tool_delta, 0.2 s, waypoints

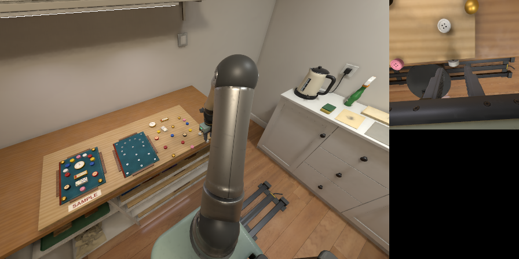R 83 646 563, 0 100 0, 83 0 56, 33. Base. Camera 700, 0 72 70, 100 0 0

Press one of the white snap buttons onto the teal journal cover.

R499501507500500500497
